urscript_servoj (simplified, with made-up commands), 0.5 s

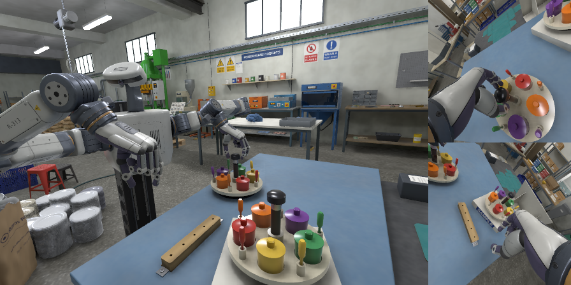R joints 97 52 -71 91 101 -78 -9, 580 -219 238, 0 0 -100, 64 77 0, 21, tips 15 21 124, 15 73 126, 7 43 74, -10 40 66, -21 39 60. L joints 113 60 -95 137 72 -100 101, 438 239 156, 1 -1 -100, -88 -47 -1, 47, tips 15 -16 124, 23 -77 126, 7 -77 125, -9 -40 66, -21 -39 60. Torso joints 623. Base. Camera 1000 -384 416, -72 65 -23, 68 73 -5
right: servoj([1.6998, 0.9153, -1.2433, 1.5894, 1.7670, -1.3557, -0.1538])
right: rq_move(198)
right: set_thumb([0.015, 0.021, 0.124])
right: set_index([0.015, 0.073, 0.126])
right: set_middle([0.007, 0.043, 0.074])
right: set_ring([-0.010, 0.040, 0.066])
right: set_little([-0.021, 0.039, 0.060])
left: servoj([1.9655, 1.0527, -1.6576, 2.3880, 1.2493, -1.7418, 1.7609])
left: rq_move(131)
left: set_thumb([0.015, -0.016, 0.124])
left: set_index([0.023, -0.077, 0.126])
left: set_middle([0.007, -0.077, 0.125])
left: set_ring([-0.009, -0.040, 0.066])
left: set_little([-0.021, -0.039, 0.060])
set_torso([0.623])
set_base([0.000, 0.000, 0.0000])

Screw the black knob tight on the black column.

right: servoj([1.6987, 0.9160, -1.2430, 1.5891, 1.7676, -1.3549, -0.1549])
right: set_index([0.015, 0.072, 0.126])
right: set_middle([0.007, 0.044, 0.074])
right: set_little([-0.021, 0.039, 0.059])
left: servoj([1.9627, 1.0164, -1.6603, 2.3738, 1.2622, -1.7976, 1.8454])
left: rq_move(148)
left: set_thumb([0.015, -0.022, 0.124])
left: set_index([0.023, -0.073, 0.126])
left: set_middle([0.007, -0.071, 0.125])
left: set_ring([-0.010, -0.040, 0.066])
set_base([0.000, 0.000, -0.0001])
